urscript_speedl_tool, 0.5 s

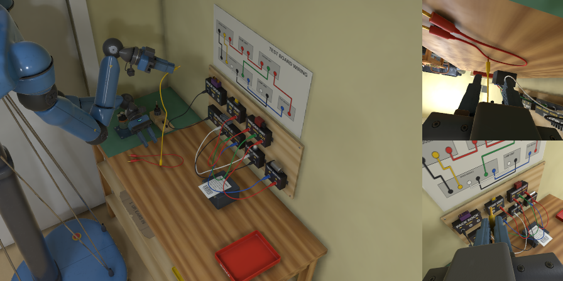R -151 933 1415, 91 41 6, 7 0 -100, 10. L -271 1362 1461, 52 52 -67, 79 0 62, 37. Base. Camera 1437, 0 68 73, 100 0 0

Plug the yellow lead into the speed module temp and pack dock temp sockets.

speedl(in_tool([0.000, 0.000, 0.000, 0.00, 0.00, 0.00]), a=5) # right
rq_move(255) # right
speedl(in_tool([-0.015, -0.011, 0.138, 0.13, 0.04, 0.09]), a=5) # left
rq_move(153) # left
set_base([0.000, 0.000, 0.000])
